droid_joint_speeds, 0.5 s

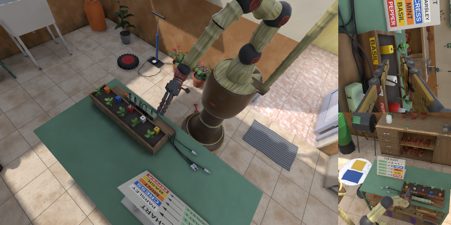R joints 27 -5 65 93 118 47 -54, 636 -109 177, 84 29 -46, 49 -1 87, 25. Torso joints 309. Base. Camera 985 222 920, -43 -34 -84, -73 68 9

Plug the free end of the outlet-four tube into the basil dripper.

[-0.44, -0.01, -0.27, 0.02, -1.04, -0.66, -0.56, 0.81, 0.000, 0.000, 0.000, 0.000]
